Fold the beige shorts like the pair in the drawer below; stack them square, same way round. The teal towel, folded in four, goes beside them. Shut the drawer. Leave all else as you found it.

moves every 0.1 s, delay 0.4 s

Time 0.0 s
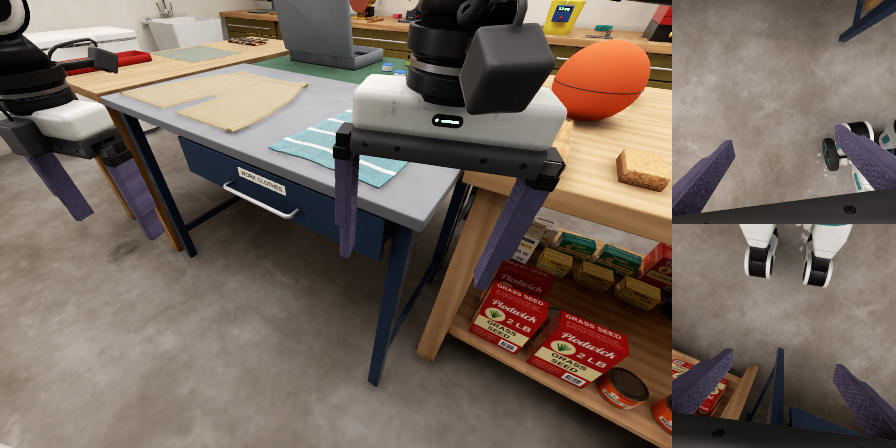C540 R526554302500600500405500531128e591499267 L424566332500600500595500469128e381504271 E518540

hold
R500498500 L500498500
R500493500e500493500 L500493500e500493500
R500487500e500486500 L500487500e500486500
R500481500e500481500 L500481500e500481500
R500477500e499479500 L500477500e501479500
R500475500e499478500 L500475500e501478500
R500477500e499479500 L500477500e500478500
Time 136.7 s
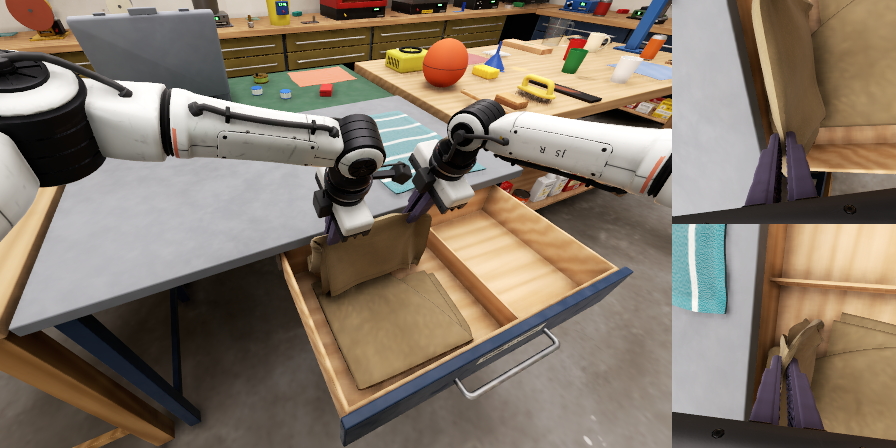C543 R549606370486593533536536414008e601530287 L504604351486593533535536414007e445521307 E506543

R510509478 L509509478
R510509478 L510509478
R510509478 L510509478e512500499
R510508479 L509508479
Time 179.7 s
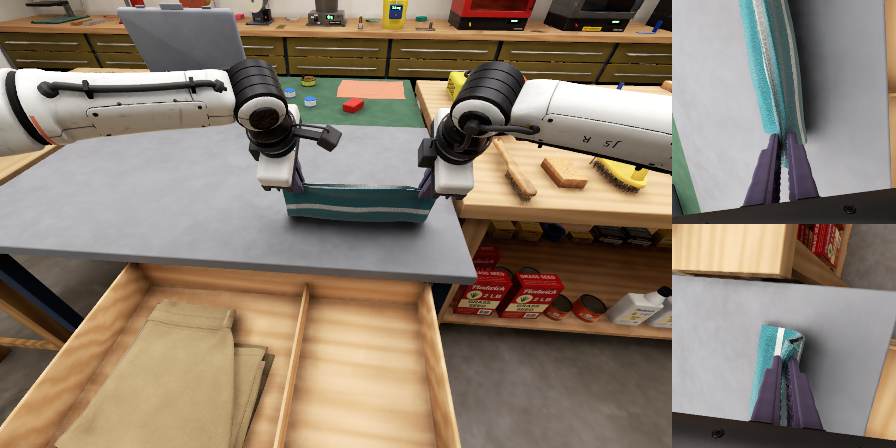C543 R551586365504585552492552415007e607525283 L486586371505585552492552415009e416522301 E506543

R499519486 L499520487
R499518489 L499517489e499504500
R499517490 L499516490
R499516490 L499516490
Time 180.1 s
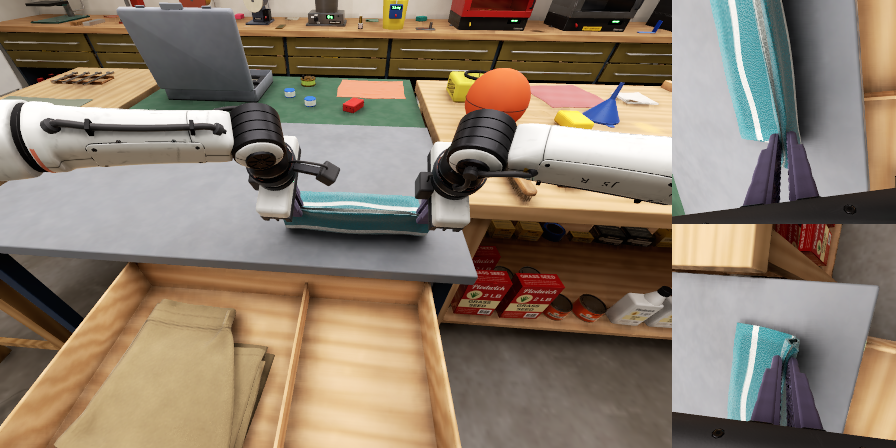C543 R550596358504586551492551414007e609529282 L485596364505586551492551414009e413526301 E506543

R500516490 L498516490
R500514491499500500500e501502500 L498515491
R500509494 L500509494
L500503498
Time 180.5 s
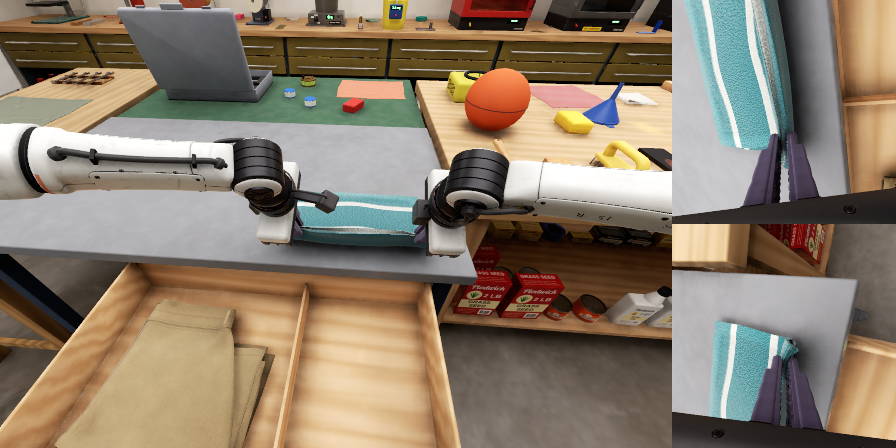C543 R549604353504586551492551414007e610533281 L485604359505586550492550414009e412529301 E506543

hold
hold
R500500500499500500525 L500500500500500500523
hold
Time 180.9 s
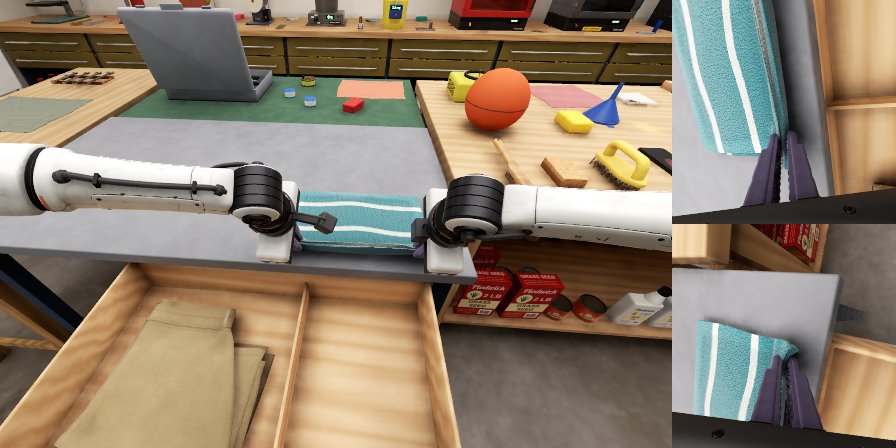C543 R549609350504586551492551414007e611534281 L484609356505586550492550414009e412531301 E506543

hold
hold
hold
hold
hold
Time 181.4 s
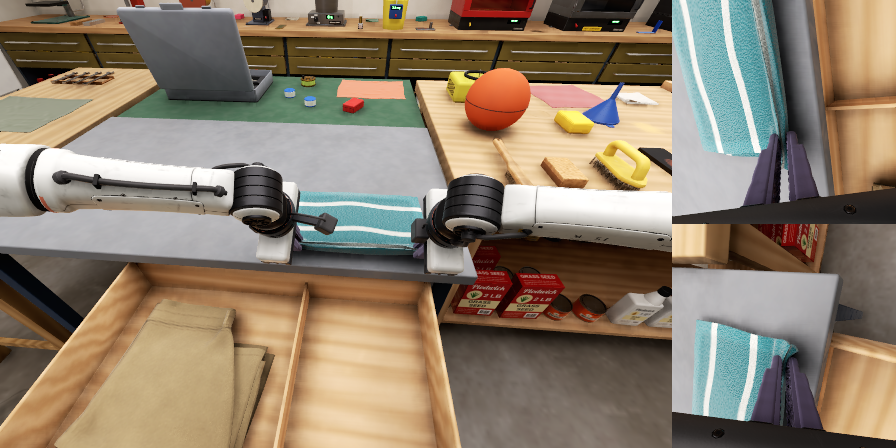C543 R549609350504586550492550414007e611534281 L484609356505586550492550414028e412531300 E506543

hold
R499493493500501500500 L499492494
R498485486 L498485487
R498482484 L498482484
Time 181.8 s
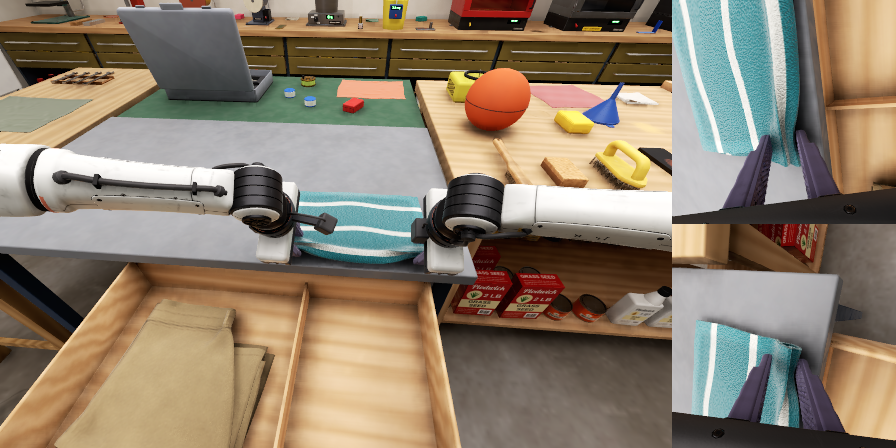C543 R549609350504587550492550414032e611534281 L484609356505586550492550414032e412531300 E506543

R499482487500500499500 L499482486499498500500
R499480500499494496500 L500481490498493497500
R499478513498488494500 L501480493498488494500e498488498
R500476519497486493500 L501480495498486493500e500490499
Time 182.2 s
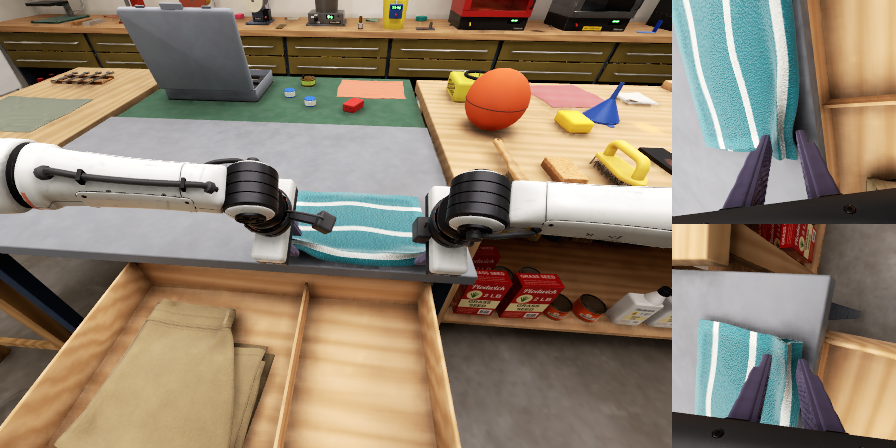C543 R549604345505586550492550414032e612532280 L484604351505586550492551414032e410528299 E506543

R500475520497486492500 L502480495498486492500e501492499
R500476520498486492500 L501480495497486492500e498494498
R500478518498486493500 L501481496497487493500e499496499
R500486511499491496500 L501489498499492496500e501497500
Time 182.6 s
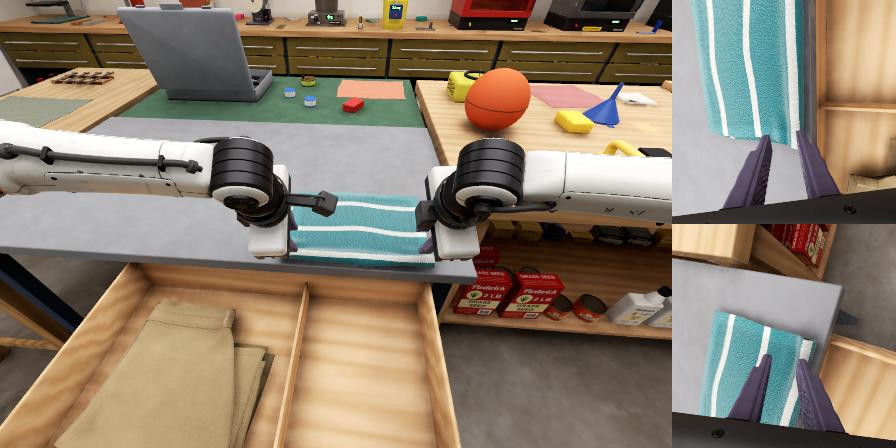C543 R548594348504587548508548413032e611526280 L484595348504587549509548413032e409524298 E506543

L500497499500497499500
L500500500
hold
hold
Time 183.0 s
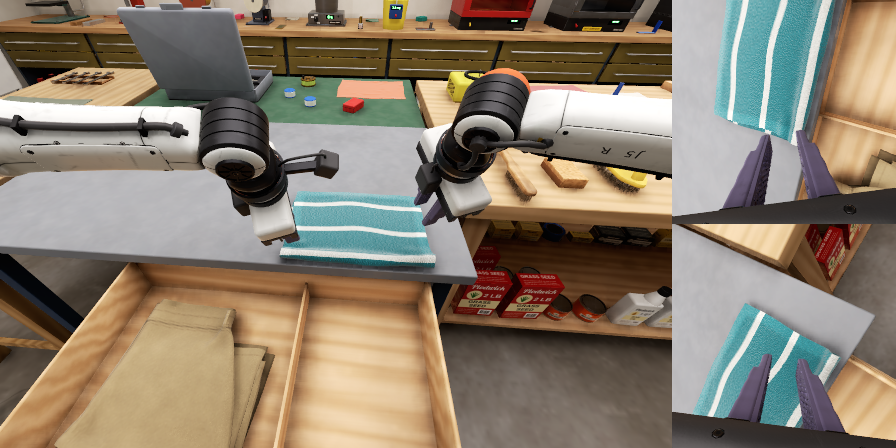C543 R548585356504589546529543415032e607521282 L485587346504588547529544415032e409522298 E506543

hold
R496502510501495496532 L505502501500495496532
R491503520502489493500 L509504503500489493500
R489504524502487493500 L510505504500487492500
R490504524502487493500 L511505503501487492500
R490503524502487493500 L511505503501488492500
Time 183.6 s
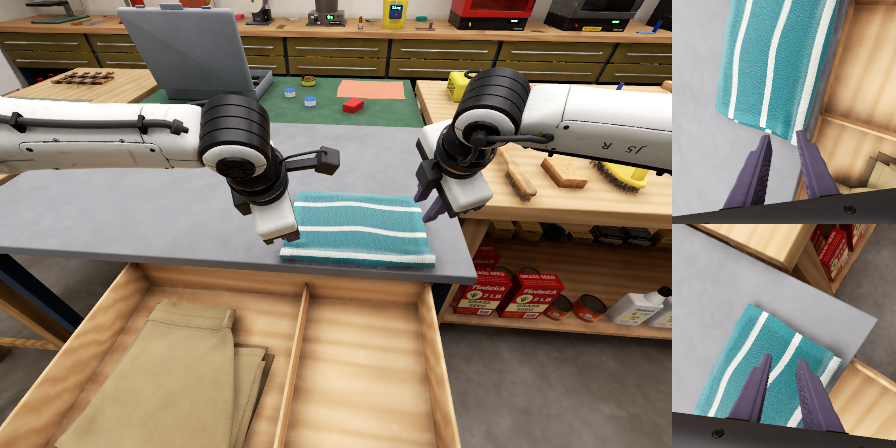C543 R548585356504588547530544415032e606521283 L485587346504588547531543415032e409522298 E506543

R490503523502487493500 L510504504500488492500
R490503523502487493500 L510504504500487492500
R490503524502487493500 L510504503501487492500
R490503524502487493500 L511505503501488492500e510502504
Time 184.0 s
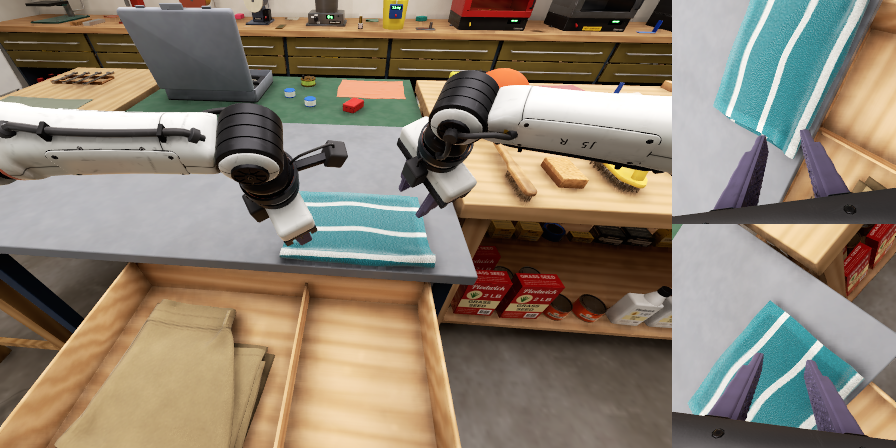C543 R544587367505586550551541424064e598522287 L490590347506587548552539424063e413525300 E506543

R490504522502487493500 L511505504500488492500e510503504
R488507518502486492500 L514506505500488492500
R486511515502485491500 L517508506500489492500
R485512513501485491500 L518509507500489492500
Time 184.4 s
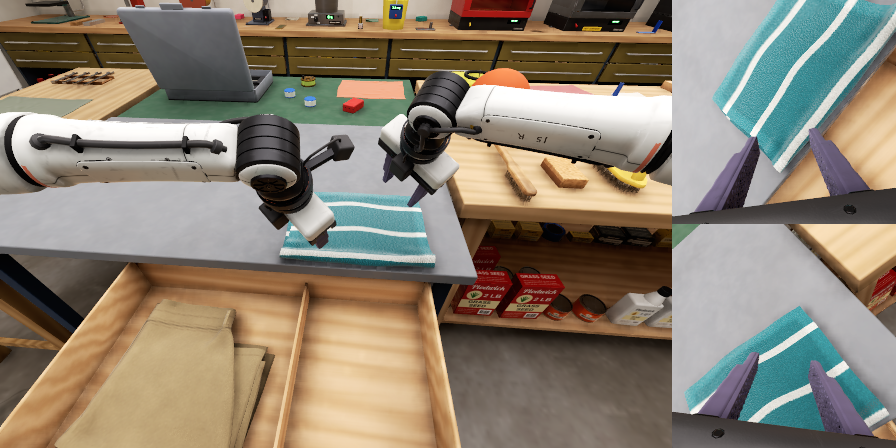C543 R539588377504585553569535437064e590524291 L494591349507586550570532436064e417527302 E506543

R485512513501485491500 L518509507500489492500
R485512513501485491500 L518509506500489492500
R485512513501485491500 L518509507500489492500
R485512513501485490500 L518509507500489492500
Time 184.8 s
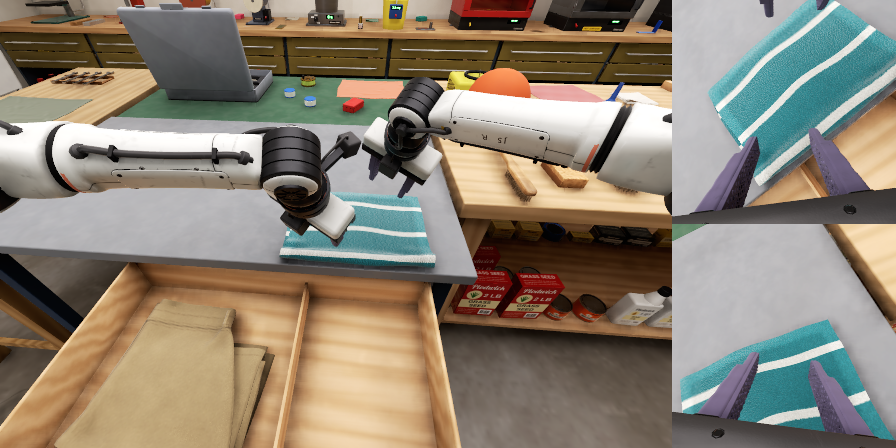C543 R534592385503584555586526455064e581527294 L501594351508585551584522450064e423531305 E506543

R486512513501485490500 L518508507500489492500
R486512513501485491500 L518509507499489492500
R486512512501486492500 L517508507500490493500
R491507508501491495500 L511505503500494496500
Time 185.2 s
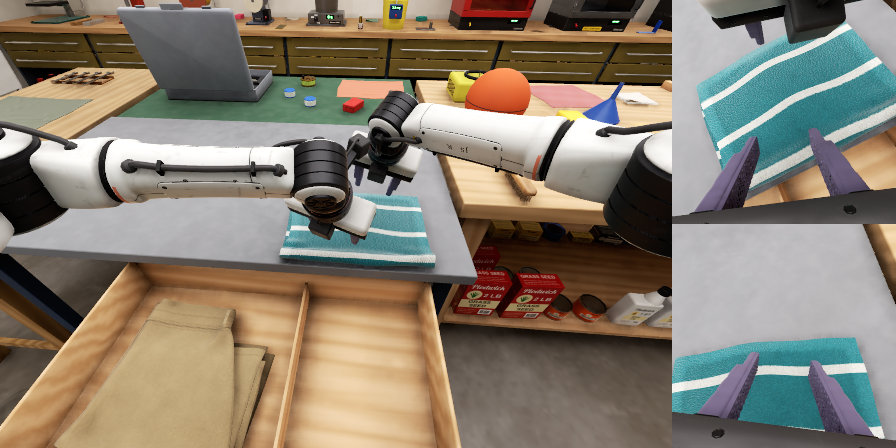C543 R527597391502583556596513477064e571532295 L509599354509585552593511466064e430536306 E506543

R497501503501497498500
hold
hold
hold
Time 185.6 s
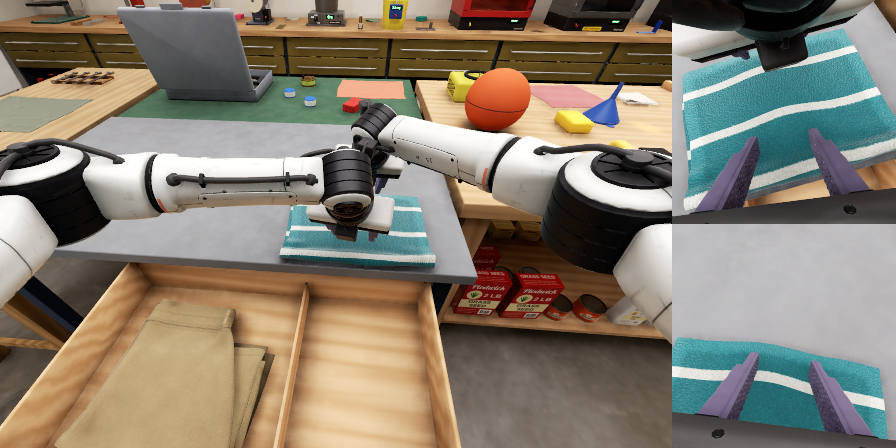C543 R521603396501582557600500498064e560536295 L516602357509584553598501481064e437540307 E506543

hold
R498511501 L500511502500500499500e501502500
R496520502 L501521504
R497519501 L500519503
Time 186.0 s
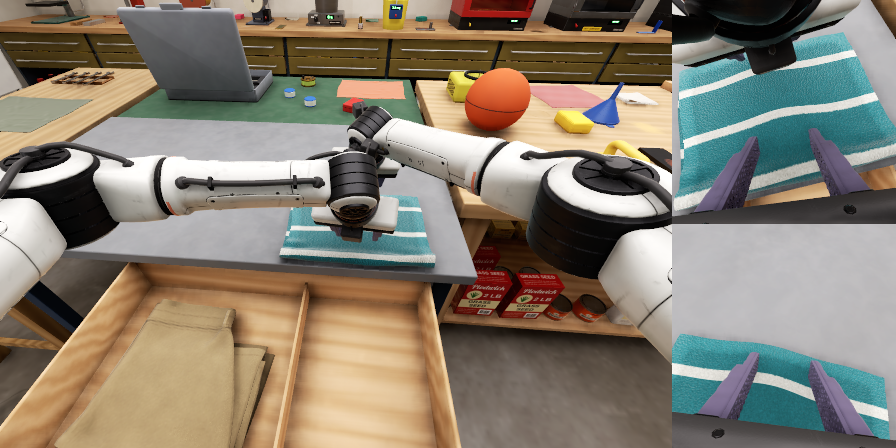C543 R521602397501582557600500499064e560536295 L517602357510584553598500482064e437540307 E506543

R499512501 L500511501
R500509500 L500508500
R500508500 L500508500
R500507500 L500506500
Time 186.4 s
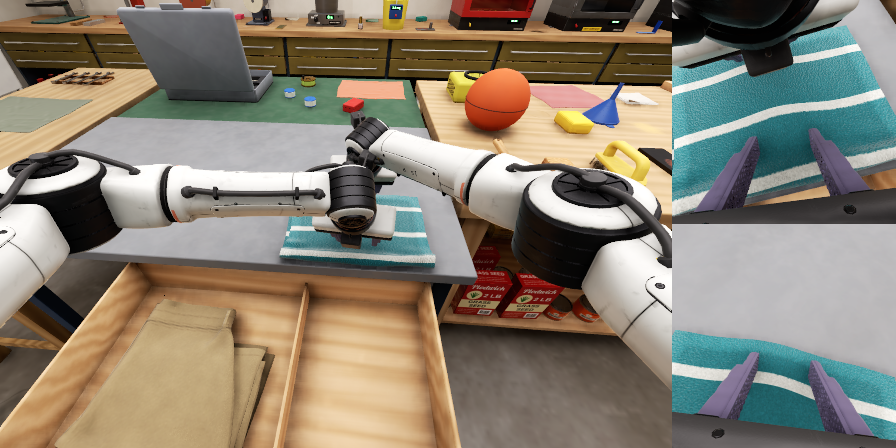C543 R520609397501582557600500499064e557540295 L517609358510584553598499482064e437543307 E506543

L500505499500500500500
hold
hold
R500505499499500500497 L500505500499500500497
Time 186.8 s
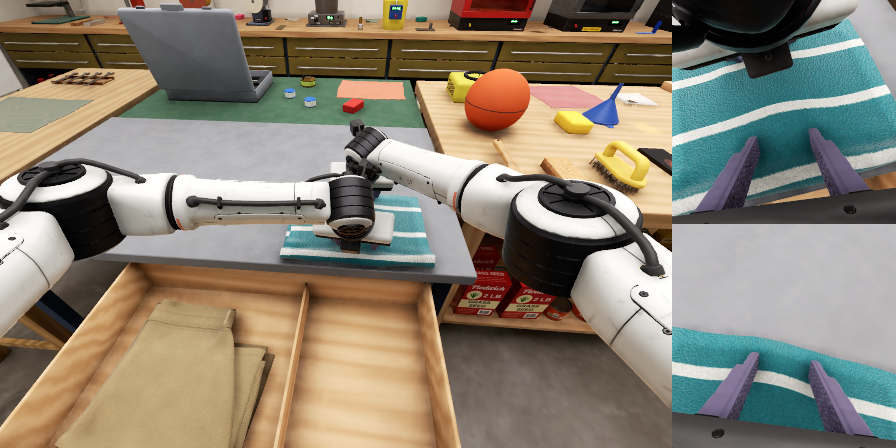C543 R520611398501582558600500499064e556542295 L517611359510584554598499482064e437545307 E506543

L500505500499500500496
R500506500 L500505499499500500508
R500506500499500501508
R500505499499500500497 L500505500499500500497
hold
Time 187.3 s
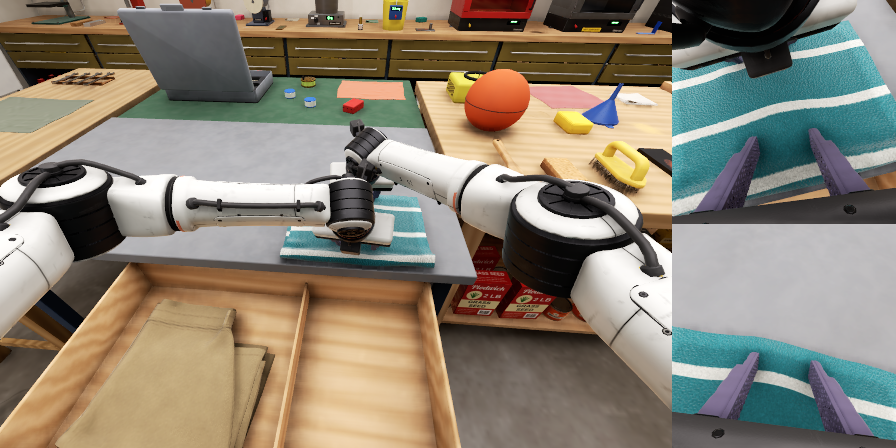C543 R520611398501581558600499499064e556542295 L517611359510583555598500482064e437545307 E506543

hold
R500506499499500501496 L499505500499500501497
hold
R500506500499500500497 L499505499499500500497
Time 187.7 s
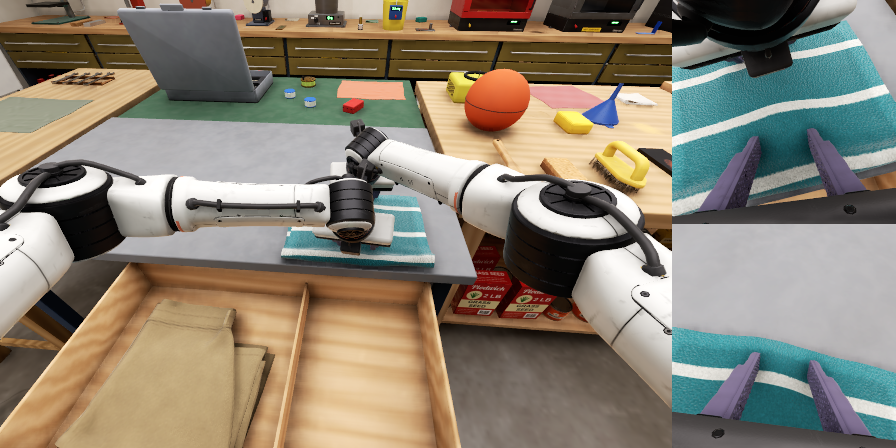C543 R520611398501581558600500499061e556542295 L517611359511583555598499482062e437545307 E506543

hold
R500505499499500500497 L499505500498500500497
hold
R501506500499500500497 L499505500499500501497
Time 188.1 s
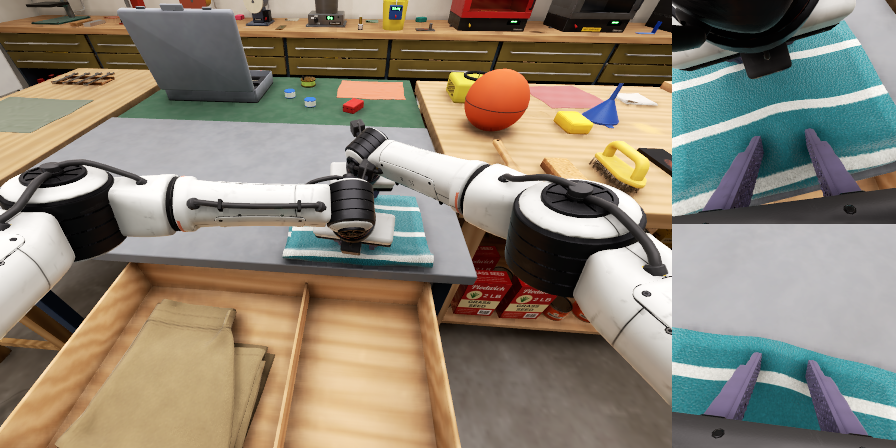C543 R520611398500581558600500499054e556542295 L517611359510583555598500482052e437545307 E506543

hold
R501506500499501500497 L499505499499500500497
hold
R500505499499500500497 L500505499499500500497
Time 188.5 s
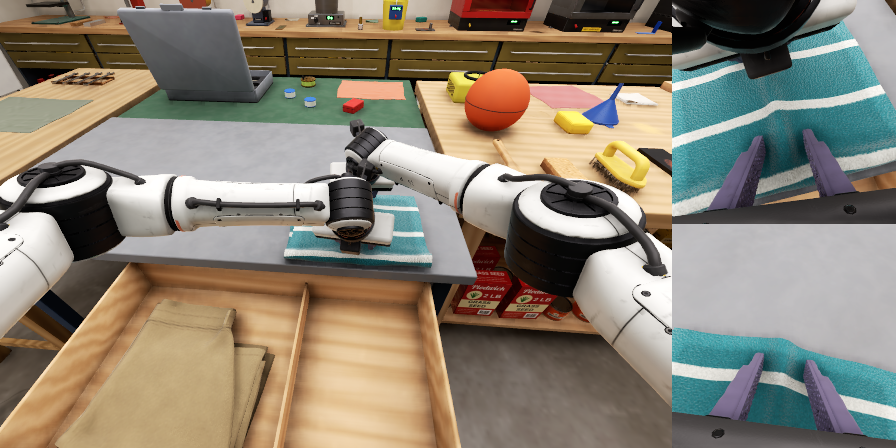C543 R520611398500581558600500500049e556542295 L517611359511583554598499482046e437545307 E506543

hold
R501506500499500500497 L499505499499499501497
hold
R501506500499500500497 L499505500498500500497
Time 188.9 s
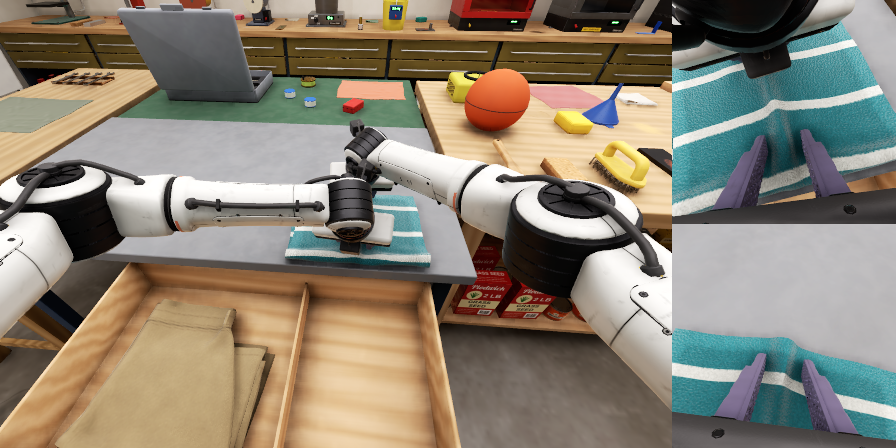C543 R520611398501581558600500499043e556542295 L517611359511583555598499481041e437545307 E506543

hold
R500506500499501500497 L499505499499500501497
hold
R500505499500500500497 L500505499499500500497
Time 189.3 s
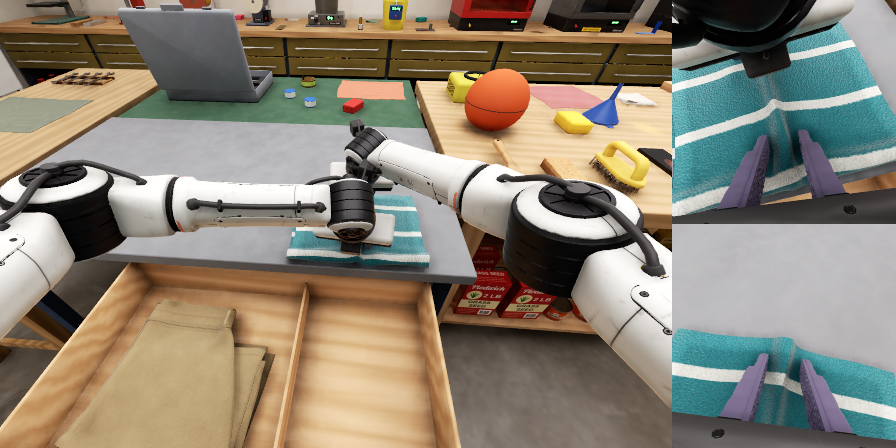C543 R520611398501581558600500499038e556542295 L517611359510583555598500482035e437545307 E506543

hold
R501506500499500500497 L499505499498500500497
hold
R501506500499500500497 L499505499499499501497
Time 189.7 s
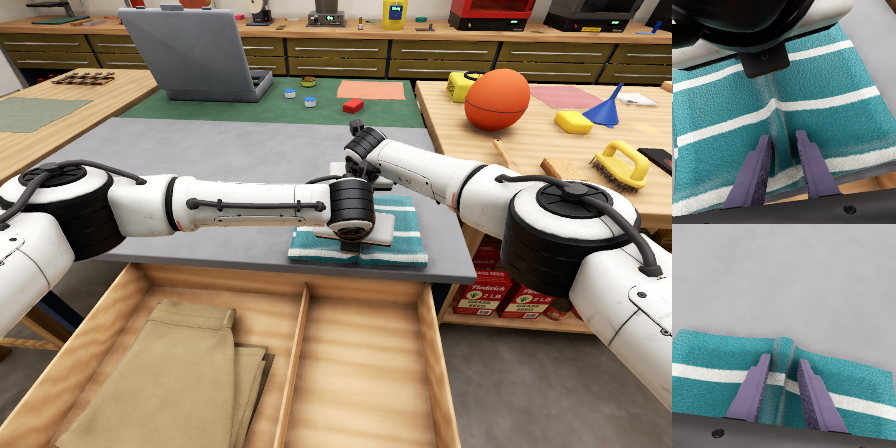C543 R520611398501581558600500499032e557542295 L517611359511583555598500481030e437545307 E506543

hold
R501506500499501500497 L499505499499500500497
hold
R501506500499500500497 L499505499498500501497
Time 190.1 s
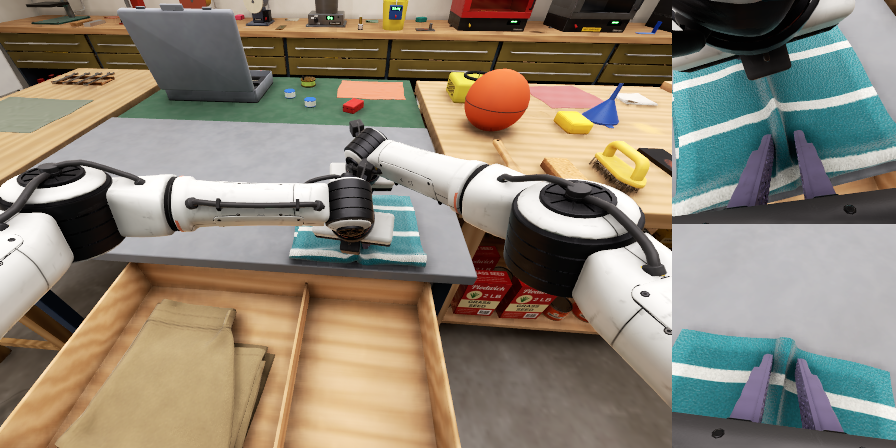C543 R520611398501581558600500500027e557542295 L517611359511583554598499481024e437545307 E506543

hold
R501506500499500500497 L500505499499500500497
L500505499499500500500
L499505499499500500497
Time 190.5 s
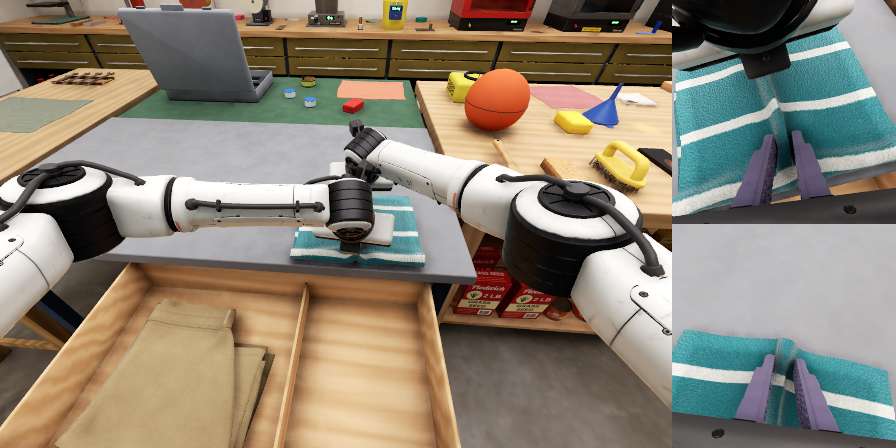C543 R520611398501581558600500499023e556542295 L517611359511583555598499482020e437545307 E506543

hold
hold
hold
hold
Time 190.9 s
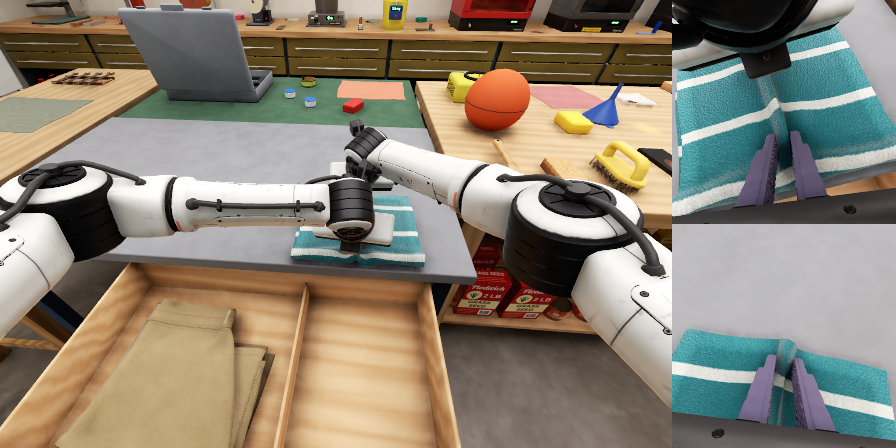C543 R520611398501582558600500500021e556542295 L517611359511583555598500482016e437545307 E506543

R501506500500501500490 L500505499498500501492
R501506500500501500490 L500505499498500501492
R501506500499500500490 L500505499499500500494
L500505499499500500494
R501506500499500500493 L500505499499500500495
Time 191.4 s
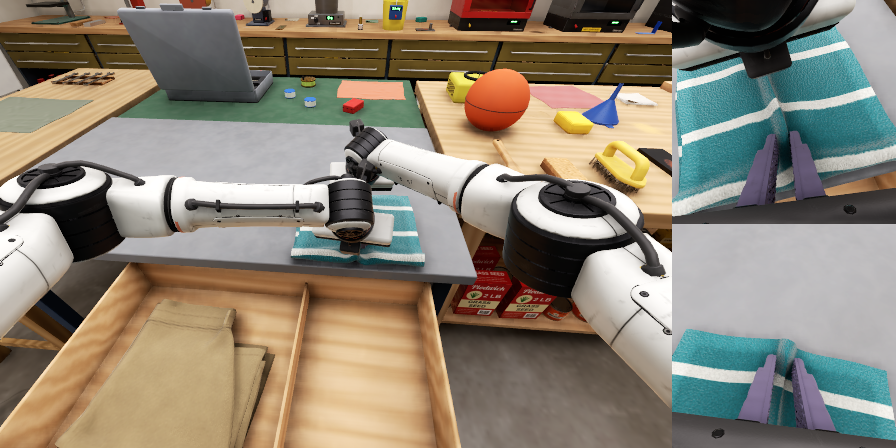C543 R520611398501581558600500499021e557542295 L517611359511583555598500481012e437545307 E506543

R501507500499500500493 L500505499499500501495
R501507500499501500495 L500505499498500501495
R501507500499501501495
L500505499499500500500
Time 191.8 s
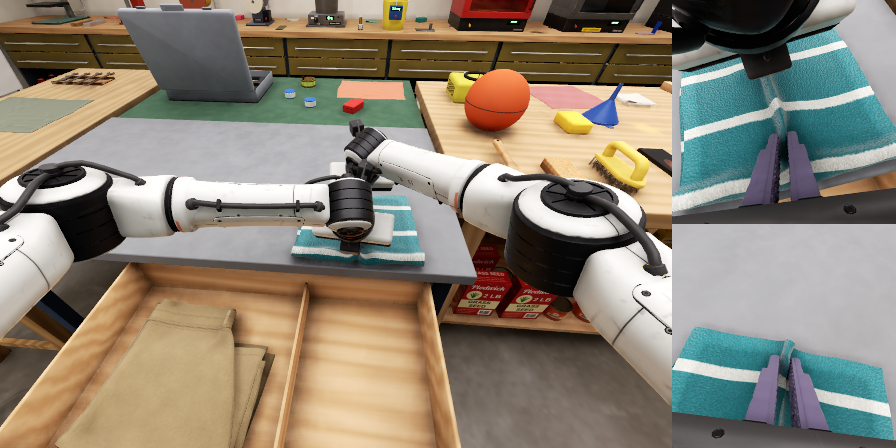C543 R520610398501581558600500500009e557542295 L517611359511583555598499482010e437545307 E506543

R500507500499500500500
hold
hold
R501499500 L500497499
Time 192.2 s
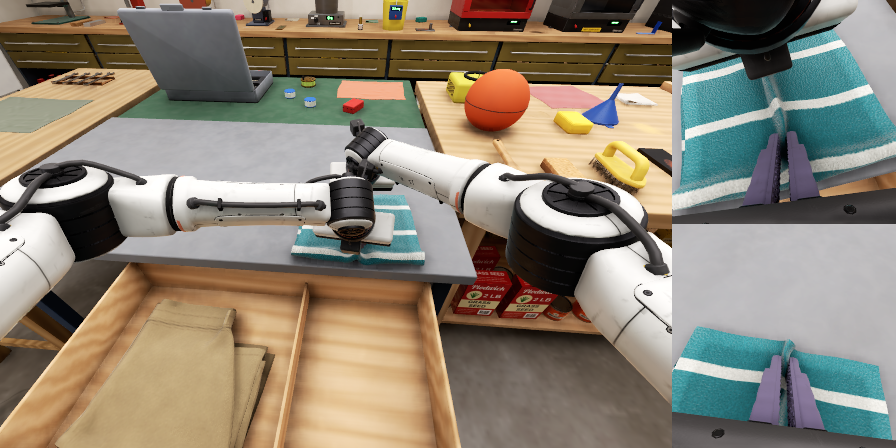C543 R520610398500581558600500499008e557542295 L517611359510583555598500482010e437545307 E506543

R501491500 L500489499
R501484500 L500483499
R500479499 L499479498e498487501
R500475498 L499476497e498484501
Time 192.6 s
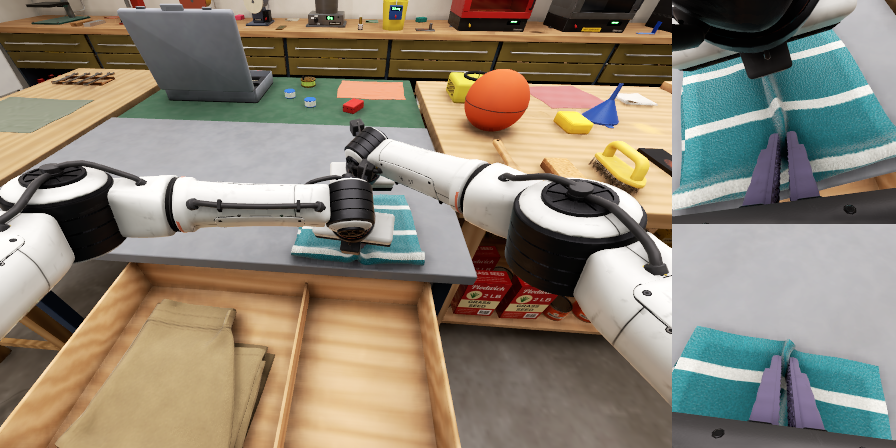C543 R520610397501582558600500500008e557541295 L517610359510583555598500482009e437545307 E506543

R501472498 L500473497e498484501
R501472497 L501472496e500485501
R501471496 L501471496
R501470496 L500471496
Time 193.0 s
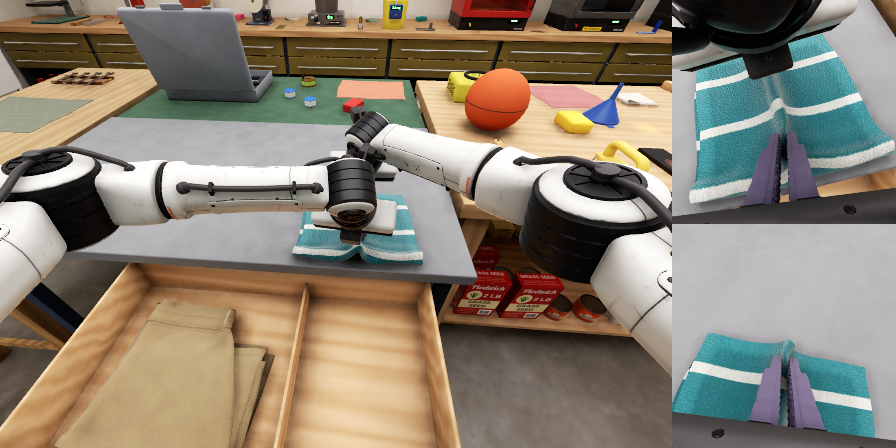C543 R520602397501582557600500499008e560536295 L517602358511583554598500482009e436540307 E506543

R500471497 L500472496
R501472497 L500471496
R501471496 L500471496
R501471496 L501471496
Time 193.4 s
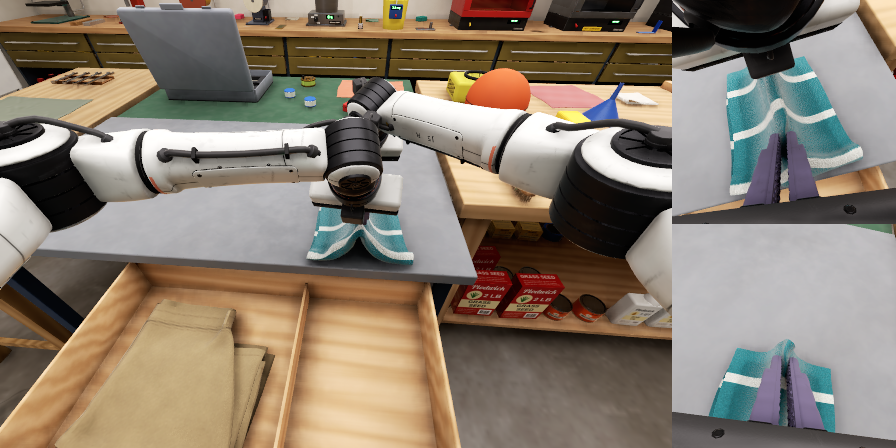C543 R520588395500582557600500499008e564528295 L517588356510583554598500482009e436533307 E506543

R500473497 L501473496e503484499
R500484499 L500484498e502489499
R500495500 Le499494499
hold
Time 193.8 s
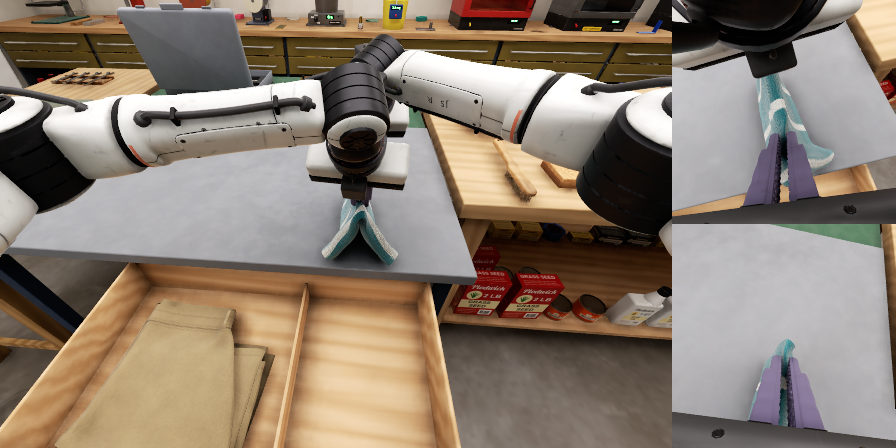C543 R520575393500582557600500499008e566521295 L517575354511583554598500482009e436527307 E506543

L500500500
hold
hold
hold
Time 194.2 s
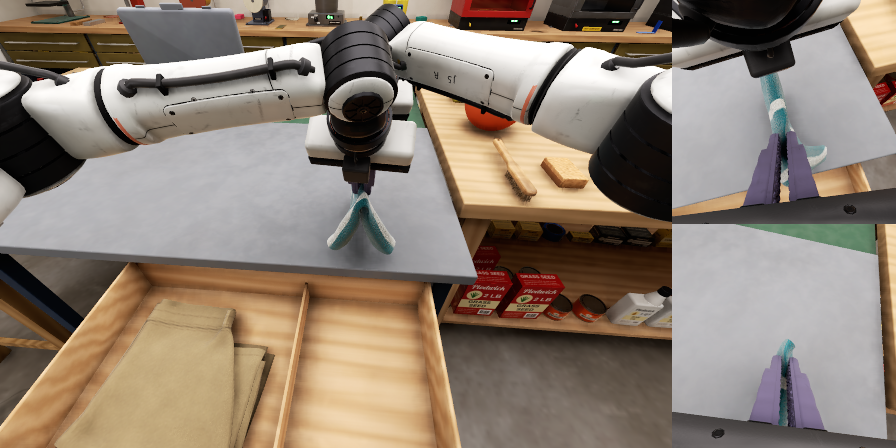C543 R520571393501582557600500499008e566519294 L517571354510584554598500482009e436523307 E506543

hold
hold
hold
hold
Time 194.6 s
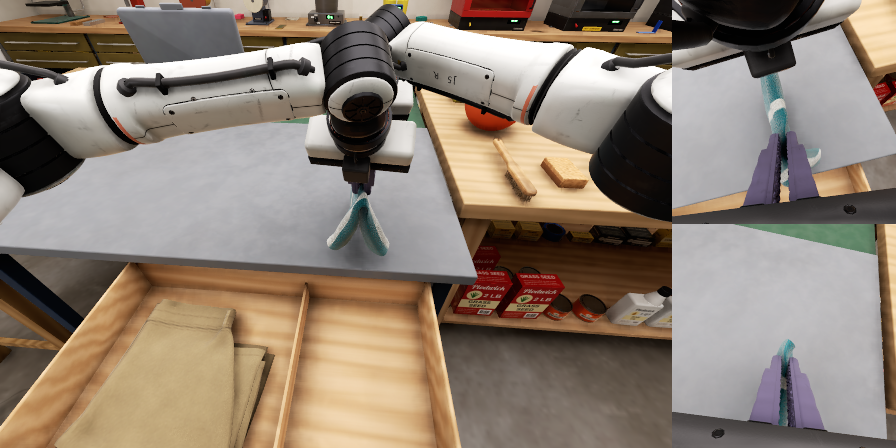C543 R520571393501582557600500499008e566519294 L517571354510584554598500482009e436523307 E506543

hold
hold
hold
hold
